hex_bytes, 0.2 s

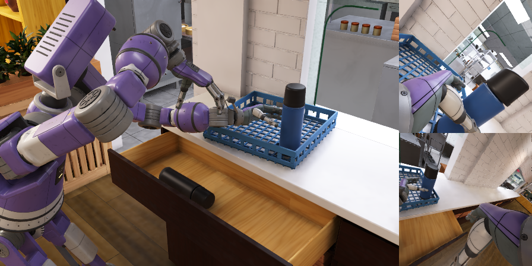R -9 454 994, 0 100 0, 99 0 -17, 96, tips 15 -12 123, 21 106 124, 4 106 125, -13 107 122. L 278 631 1267, 89 14 -43, -44 0 -90, 96, tips 15 9 124, 21 -102 125, 4 -102 125, -12 -103 122. Camera 991, -1 48 88, 100 2 0

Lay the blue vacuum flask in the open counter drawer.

7FE8018008008008010008008008008008008008008008008008008008037FE9548178017FD015800800800800800800800800800800800800
